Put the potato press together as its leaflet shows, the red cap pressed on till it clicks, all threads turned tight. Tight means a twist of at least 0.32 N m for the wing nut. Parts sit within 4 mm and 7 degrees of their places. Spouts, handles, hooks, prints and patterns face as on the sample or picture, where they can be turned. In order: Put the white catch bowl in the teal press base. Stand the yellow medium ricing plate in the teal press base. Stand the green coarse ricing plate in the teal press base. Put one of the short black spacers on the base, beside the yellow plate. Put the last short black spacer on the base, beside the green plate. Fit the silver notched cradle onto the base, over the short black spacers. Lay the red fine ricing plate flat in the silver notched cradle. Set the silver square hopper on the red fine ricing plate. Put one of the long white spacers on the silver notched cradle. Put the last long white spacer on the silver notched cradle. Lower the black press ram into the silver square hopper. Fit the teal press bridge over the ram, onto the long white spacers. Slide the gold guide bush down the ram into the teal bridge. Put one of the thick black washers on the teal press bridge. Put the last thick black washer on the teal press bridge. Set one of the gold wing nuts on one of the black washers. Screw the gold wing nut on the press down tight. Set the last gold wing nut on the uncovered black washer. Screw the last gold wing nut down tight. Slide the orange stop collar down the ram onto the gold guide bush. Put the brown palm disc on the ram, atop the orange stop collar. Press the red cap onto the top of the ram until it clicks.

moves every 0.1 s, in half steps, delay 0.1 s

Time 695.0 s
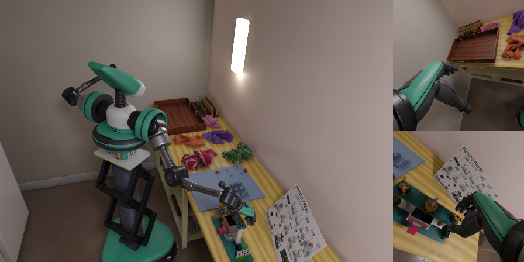C532 R571752467499600502594500533043t515517624i521575625m504575626r488571621l472575610e490726508 L386701710500600500451500413096t515512623i521394624m504394625r487393622l472396602e304692661

hold
hold
hold
R505498509
R514494520
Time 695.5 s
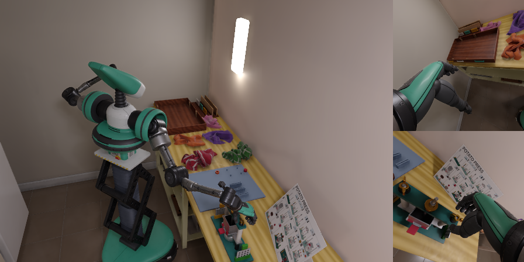C532 R571752467499600502594500533043t515518624i521576625m504576626r487576621l472578610e490726509 L386701710500600500451500413096t515512623i521394624m504394625r487393622l472396602e304692661

R515496524
R513498524
R514500518
R517500514
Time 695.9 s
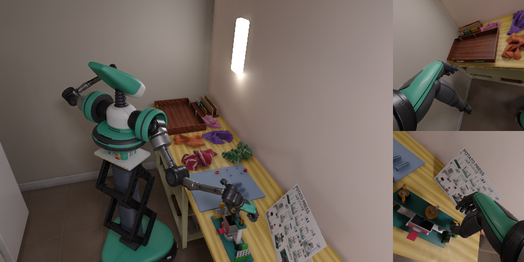C532 R574752472499600502594500533043t515518624i521576625m504576626r487576621l472578610e491727510 L387701710500600500451500413096t515512623i521394624m504394625r487393622l472396602e304692661

R519498510t500501500
R521500506t500503500
R524500501t500505500
R523500495
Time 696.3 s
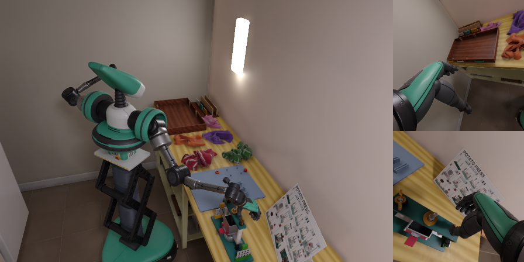C532 R577752474499600502594500533048t515513625i521576625m504576626r487576621l472578610e493725511 L386701709500600500451500413096t515512623i521394624m504394625r487393622l472396602e304692661

R519500488t500507500
R518500484t499507499
R514500480t498507499
R508500479
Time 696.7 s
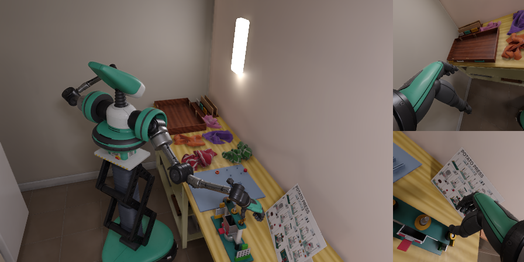C532 R581752471499600502594500533043t518518625i521576625m504576626r487576621l472578610e497720509 L386701710500600500451500413096t515512623i521394624m504394625r487393622l472396602e304692661

R503500478500500500500t496503500
R497500475t495501500
R490500479t495498500
R486502480t495496500
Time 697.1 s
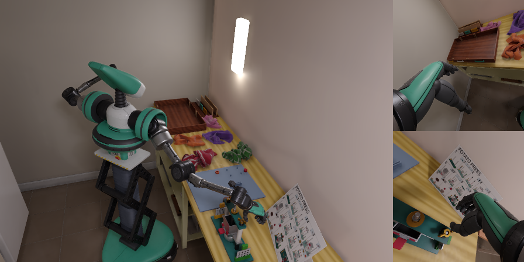C532 R582751467499600502595500533037t517524624i521576625m504576626r487576621l472578610e498716508 L386701710500600500451500413096t515512623i521394624m504394625r487393622l472396602e304692661

R482502486t496495500
R477502489t496493500
R475502493t497492500
R476502499t499492500
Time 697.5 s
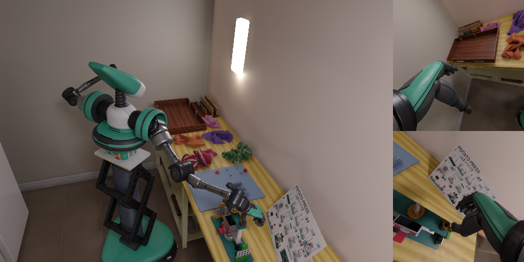C532 R578751464499600502594500533038t513522624i521576625m504576626r487576621l472578610e495718507 L387701710500600500451500413096t515512623i521394624m504394625r487393622l472396602e304692661

R477502505t500492501
R481500512t502494501
R484500516
R490500521t504498500
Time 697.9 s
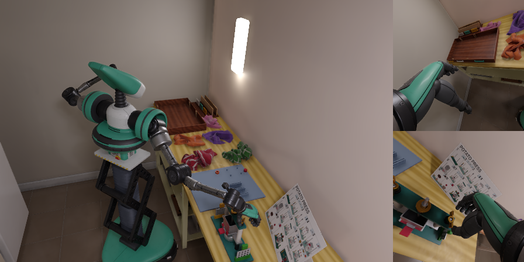C532 R574752465499600502594500533045t510516624i521576625m504576626r487576621l472578610e493722507 L387701709500600500451500413096t515512623i521394624m504394625r487393622l472396602e304692661

R494498515t505499500
R497498508t506500500
Rt506501500
Rt505503500
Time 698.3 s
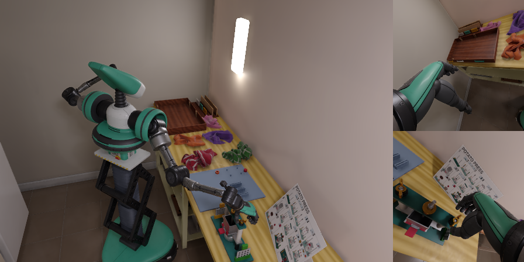C532 R572752468499600502594500533047t513514624i521576625m504576626r487576621l472578610e491725509 L387701710500600500451500413096t515512623i521394624m504394625r487393622l472396602e304692661

Rt504503500
Rt504504501
hold
Rt503504500
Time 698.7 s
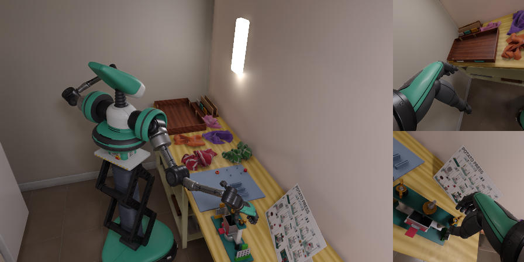C532 R572752468499600502594500533046t516515625i521576625m504576626r487576621l472578610e491725509 L386701709500600500451500413096t515512623i521394624m504394625r487393622l472396602e304692661

hold
R502500502t502504499
R505500511
R511498523t501505500
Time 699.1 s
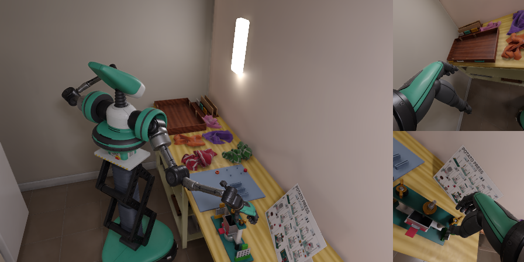C532 R572752468499600502594500533045t516516625i521576625m504576626r487576621l472578610e491725509 L386701709500600500451500413096t515512623i521394624m504394625r487393622l472396602e304692661

R517498528t501505500
R521498527
R526498519t501506499
R529498509
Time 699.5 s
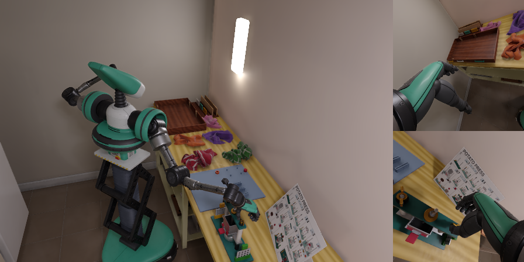C532 R576752473499600502594501533045t516516625i521576625m504576626r487576621l472578610e492726511 L386701710500600500451500413096t515512623i521394624m504394625r487393622l472396602e304692661

R530500497t500506499
R527500489t499505499
R522500482t498504500
R515500476t497503500
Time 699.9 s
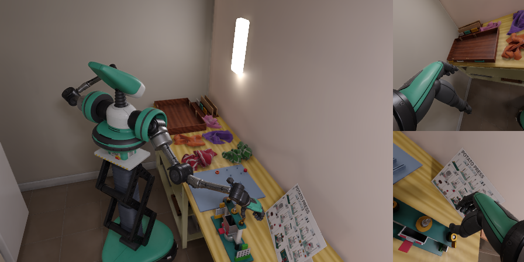C532 R581752473499600502594501533041t518520624i521576625m504576626r487576621l472578610e496722510 L386701710500600500451500413096t515512623i521394624m504394625r487393622l472396602e304692661

R505500472t496502500
R497500471t495500500
R489500475t495498500
R480500478t495497500
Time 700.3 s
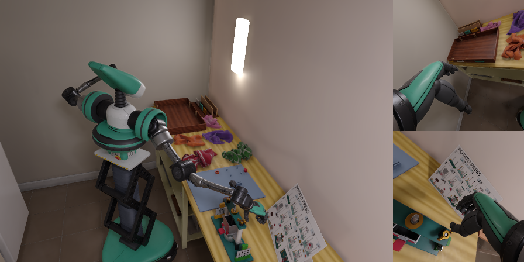C532 R583751468499600502594500533038t517523624i521576625m504576626r487576621l472578610e499716508 L386701710500600500451500413096t515512623i521394624m504394625r487393622l472396602e304692661

R474502485t496496500
R471502493t497494500
R470502503t498493500
R472502513t499492501
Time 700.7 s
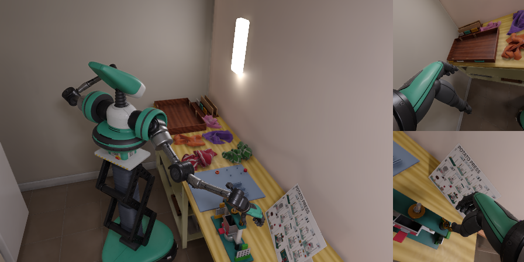C532 R577751465499600502594500533038t513523624i521576625m504576626r487576621l472578610e495720507 L387701710500600500451500413096t515512623i521394624m504394625r487393622l472396602e304692661

R477502522t501492501
R487502527t503493501
R497500530t505495501
R505500531
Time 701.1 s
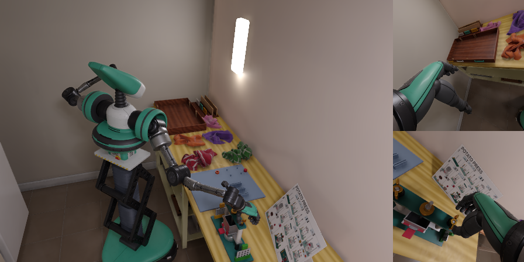C532 R574752469499600502594500533046t510515624i521576625m504576626r487576621l472578610e491726509 L387701709500600500451500413096t515512623i521394624m504394625r487393622l472396602e304692661

R515498528t507500500
R524498521t507503500
R529498511t506506500
R532498502t505508500
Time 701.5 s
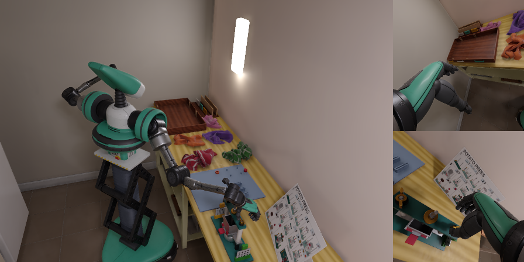C532 R576752473499600502594501533051t514510625i521576625m504576626r487576621l472578610e492726511 L386701709500600500451500413096t515512623i521394624m504394625r487393622l472396602e304692661

R531500494t502510499
R526500485t500510499
R517500478t498509499
R509498471t496506499
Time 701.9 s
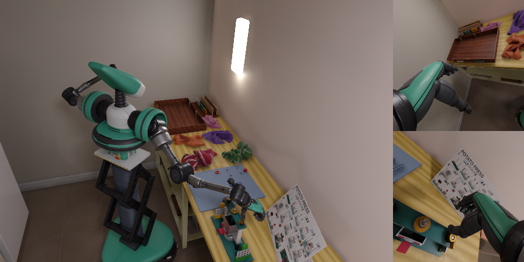C532 R582752472499600502594501533045t520516624i521576625m504576626r487576621l472578610e497721510 L386701710500600500451500413096t515512623i521394624m504394625r487393622l472396602e304692661

R499500470
R489500473t494502500
R480502478t494499500
R476502483t494497501
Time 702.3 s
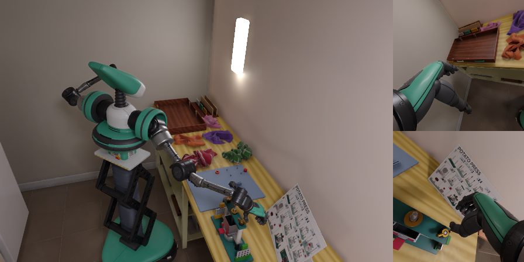C532 R582752467499600502594500533037t519524623i521576625m504576626r487576621l472578610e498716508 L386701710500600500451500413096t515512623i521394624m504394625r487393622l472396602e304692661

R471502491t495495501
R470502501t496493501
R472502513t497491501
R475502521t499490501
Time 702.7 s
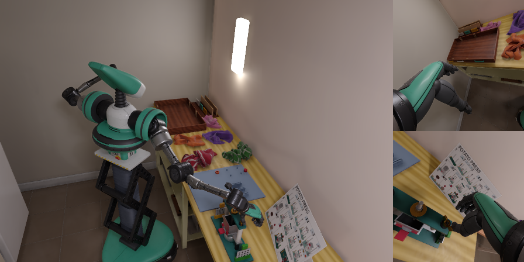C532 R576752465499600502594500533037t512524624i521576625m504576626r487576621l472578610e494721508 L387701710500600500451500413096t515512623i521394624m504394625r487393622l472396602e304692661

R483502526t502491501
R492502531t505493501
R503500530t507496501
R513500528t508499500
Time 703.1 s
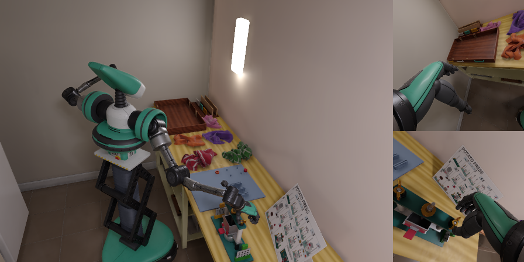C532 R574752469499600502594500533046t508515624i521576625m504576626r487576621l472578610e491726509 L387701709500600500451500413096t515512623i521394624m504394625r487393622l472396602e304692661

R522500523t508502500
R528498515t507505500
R530498503t505508500
R531500495t503510499
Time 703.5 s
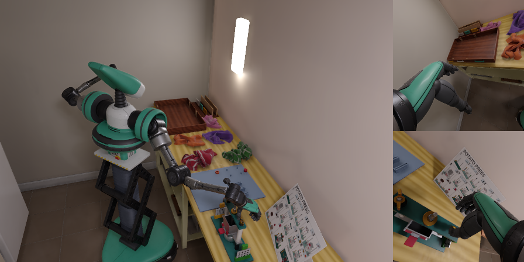C532 R578752474499600502594501533051t517509625i521576625m504576626r487576621l472578610e494725511 L386701710500600500451500413096t515512623i521394624m504394625r487393622l472396602e304692661

R526500487t500510499
R521498478t498509499
R511500473t496507499
R501500472t495505500
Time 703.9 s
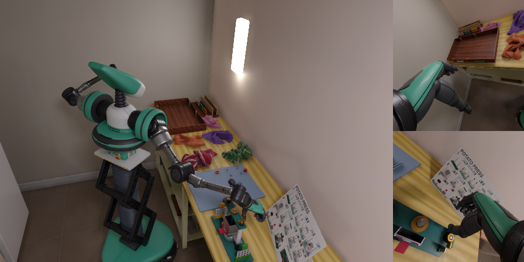C532 R583752471499600502594500533042t521519624i521576625m504576626r487576621l472578610e498718509 L386701710500600500451500413096t515512623i521394624m504394625r487393622l472396602e304692661

R491500473t494502500
R483500476t494500500
R476500481t494497500
R471502489t495495501
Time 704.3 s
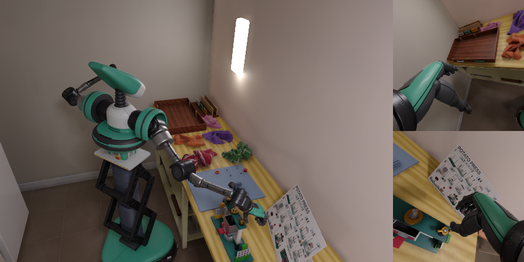C532 R581752466499600502594500533037t517524624i521576625m504576626r487576621l472578610e498716508 L386701710500600500451500413096t515512623i521394624m504394625r487393622l472396602e304692661

R470502499t496494501
R471504509t497492501
R476504519t499491501
R481502526t502491501
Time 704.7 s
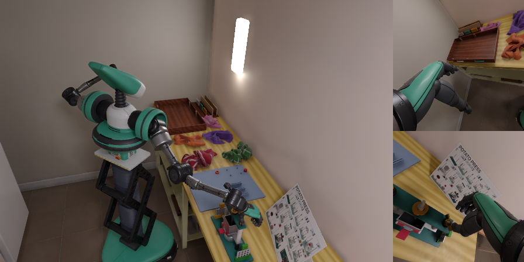C532 R575752466499600502594500533039t510522624i521576625m504576626r487576621l472578610e493723508 L387701709500600500451500413096t515512623i521394624m504394625r487393622l472396602e304692661

R490500521t504493501
R495500511t506496500
Rt507498500
Rt507500500
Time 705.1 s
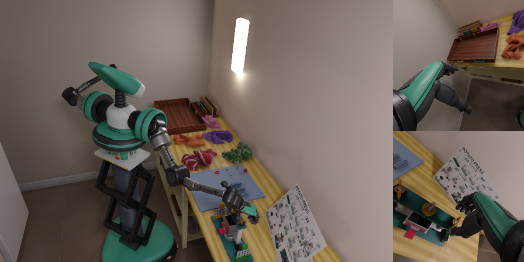C532 R573753469499600502594500533047t511514624i521576625m504576626r487576621l472578610e491725509 L387701709500600500451500413096t515512623i521394624m504394625r487393622l472396602e304692661

Rt507502500
Rt506503500
Rt505504500
Rt504504500
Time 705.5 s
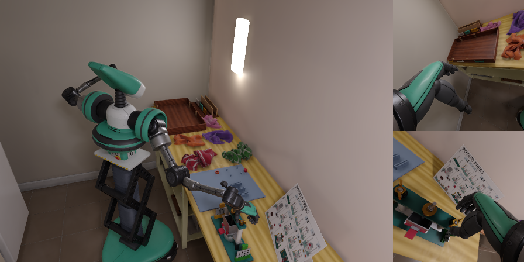C532 R573753469499600502594500533047t515514624i521576625m504576626r487576621l472578610e491725509 L386701709500600500451500413096t515512623i521394624m504394625r487393622l472396602e304692661

Rt504504500
Rt503504500
Rt503505500
hold
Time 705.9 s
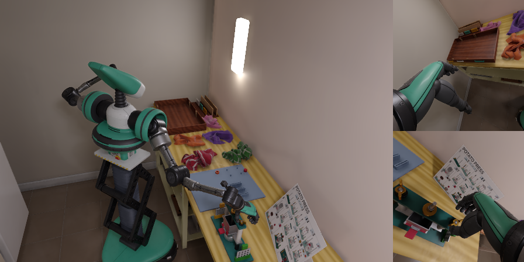C532 R573753469499600502594500533046t516515624i521576625m504576626r487576621l472578610e491725509 L386701709500600500451500413096t515512623i521394624m504394625r487393622l472396602e304692661

hold
Rt502505500
Rt501505499
R505498509
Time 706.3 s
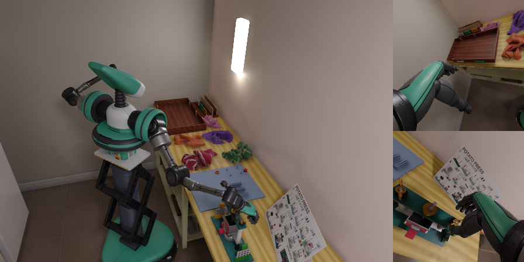C532 R573753469499600502594500533044t516517625i521576625m504576626r487576621l472578610e491726509 L386701709500600500451500413096t515512623i521394624m504394625r487393622l472396602e304692661

R508500519
R511500523
R517498524t501505500
R524498519
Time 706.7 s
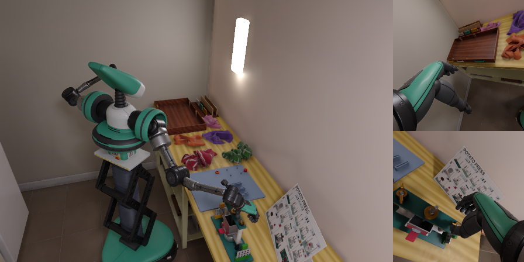C532 R574753472499600502594500533044t515517624i521576625m504576626r487576621l472578610e491727510 L386701709500600500451500413096t515512623i521394624m504394625r487393622l472396602e304692661

R529498511t501506500
R530498501
R527498493
R522500482t498504499
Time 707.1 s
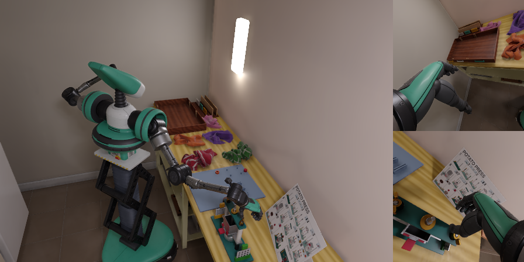C532 R580752474499600502594501533041t518520625i521576625m504576626r487576621l472578610e495723511 L386701710500600500451500413096t515512623i521394624m504394625r487393622l472396602e304692661

R517500478t497502499
R509500475t496500500
R501500472t496498500
R493500473t496497500
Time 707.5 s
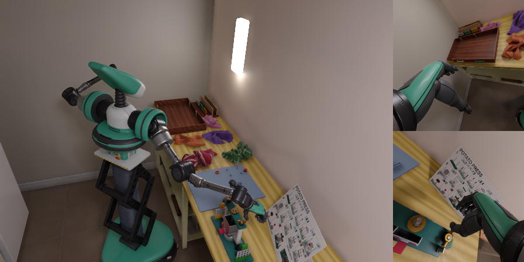C532 R583752470499600502594500533038t518523624i521576625m504576626r487576621l472578610e498718509 L386701710500600500451500413096t515512623i521394624m504394625r487393622l472396602e304692661

R487500476t496496500
R488500484t495496500
Rt496495501
R496500496t497494501
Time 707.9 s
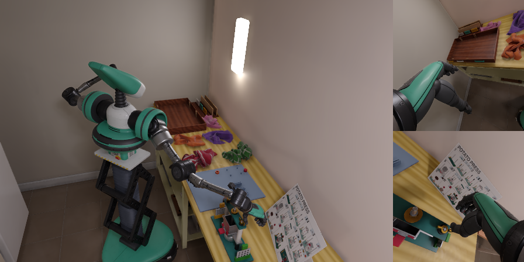C532 R581752466499600502594500533039t515522624i521576625m504576626r487576621l472578610e498716508 L387701710500600500451500413096t515512623i521394624m504394625r487393622l472396602e304692661

R498500498
Rt498494500
R498500500
R494502497
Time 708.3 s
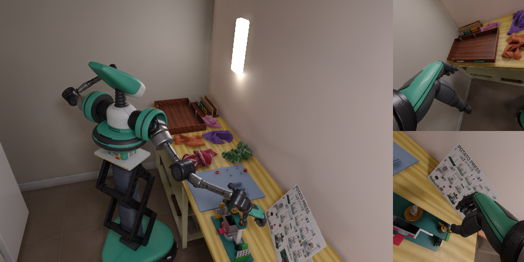C532 R581752465499600502594500533042t514519624i521576625m504576626r487576621l472578610e498716507 L387701710500600500451500413096t515512623i521394624m504394625r487393622l472396602e304692661

R490502497t499495500
R488500497t500496500
R486500496
R486500498t501496500
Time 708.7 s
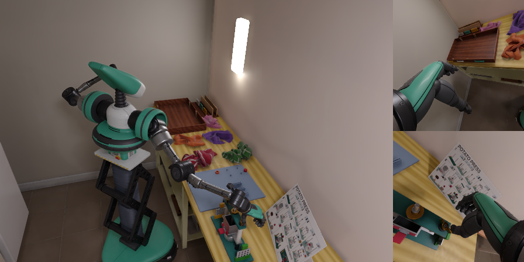C532 R579752465499600502594500533043t513518624i521576625m504576626r487576621l472578610e496717507 L387701710500600500451500413096t515512623i521394624m504394625r487393622l472396602e304692661

R488500501
R488500501
R488500503t502495500
R489500505t502496500
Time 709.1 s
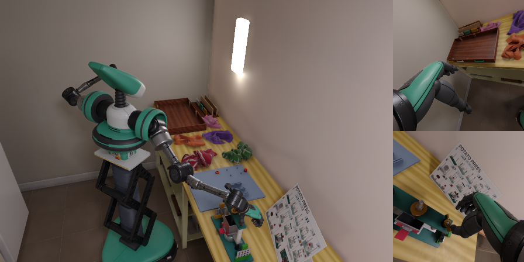C532 R577753465499600502594500533043t513517624i521576625m504576626r487576621l472578610e495720507 L387701710500600500451500413096t515512623i521394624m504394625r487393622l472396602e304692661

R489500507
R489500507t503497501e497516508
R491498509t503498501
R493498509t504499501
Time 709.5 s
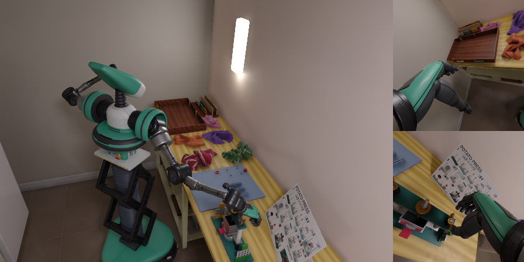C532 R575753466499600502594500533045t513515624i521576625m504576626r487576621l472578610e494723509 L387701709500600500451500413096t515512623i521394624m504394625r487393622l472396602e304692661

R493498509
R495498511t504500500
R497498512t504500500
R500498502t505501500
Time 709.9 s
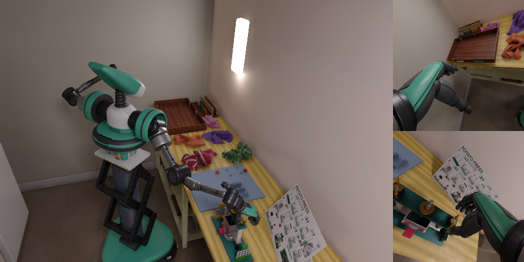C532 R574753467499600502594500533045t513516625i521576625m504576626r487576621l472578610e493724509 L387701709500600500451500413096t515512623i521394624m504394625r487393622l472396602e304692661

hold
Rt505502500
hold
Rt504503500
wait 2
R500500504t503503499
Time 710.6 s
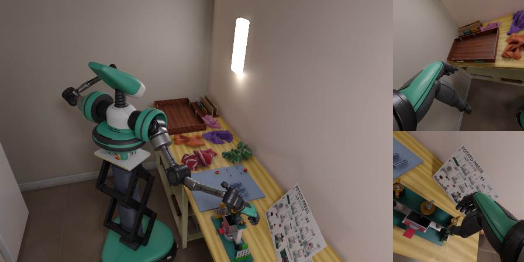C532 R574753467499600502594500533045t515516625i521576625m504576626r487576621l472578610e493724509 L386701709500600500451500413096t515512623i521394624m504394625r487393622l472396602e304692661

R495500507t503504499
R495500511
R498498514
R500498514
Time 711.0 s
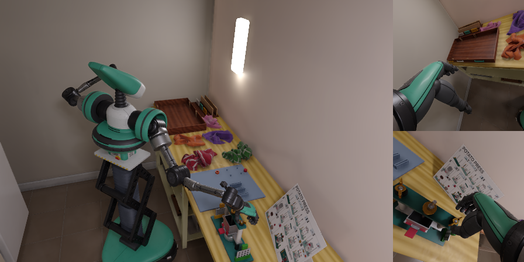C532 R573753469499600502594500533043t514518624i521576625m504576626r487576621l472578610e492726510 L387701709500600500451500413096t515512623i521394624m504394625r487393622l472396602e304692661

R502498514t505502500
R504498515
R504498515t506503501
R506498515t507505501
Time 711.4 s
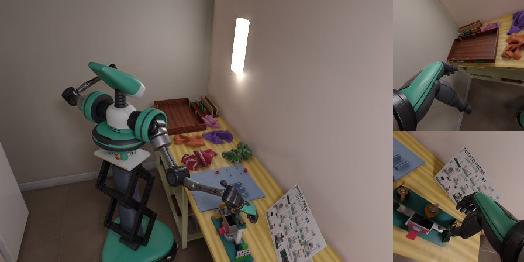C532 R573753471499600502594500533046t513515624i521576625m504576626r487576621l472578610e491727511 L386701709500600500451500413096t515512623i521394624m504394625r487393622l472396602e304692661

R508498515t508506500
R511498513t508508500
R513498512t508509499
R513498512t508510499
